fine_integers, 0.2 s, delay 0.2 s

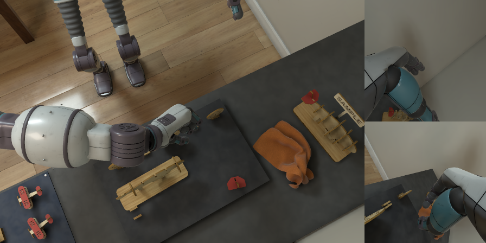R 718 207 994, 23 36 -90, -58 80 17, 10, tips 21 36 153, 24 80 155, 9 54 92. L 566 403 1358, 90 37 -23, 38 -93 0, 119, tips 21 13 152, 30 -130 154, 6 -130 154. Camera 965 112 1984, -28 8 -96, 29 96 0
71816,20686,99360,-8050,26566,4065,1030,2118,3613,15301,2356,7966,15508,879,5400,9232,56630,40323,135804,-22471,-4431,-17796,11900,2139,1350,15194,2994,-12955,15361,582,-13006,15449

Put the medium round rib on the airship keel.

69457,24095,99097,-12139,25125,5024,1020,2089,3598,15303,2304,8010,15432,878,5404,9247,56675,40343,135731,-22480,-4424,-17792,11900,2133,1348,15194,2996,-12955,15362,581,-13005,15449
